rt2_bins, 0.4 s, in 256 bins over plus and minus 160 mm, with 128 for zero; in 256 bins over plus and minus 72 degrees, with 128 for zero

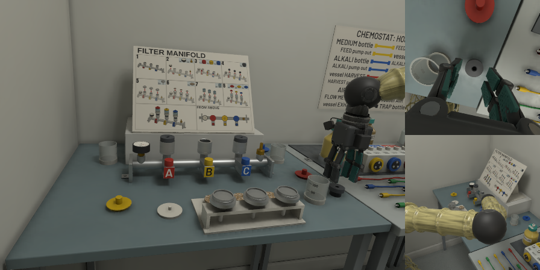R 553 -421 72, 1 1 -100, -34 -94 -1, 50. Camera 215 298 362, 79 -54 -29, -54 -84 8

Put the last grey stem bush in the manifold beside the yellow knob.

0 127 128 126 128 129 128 140
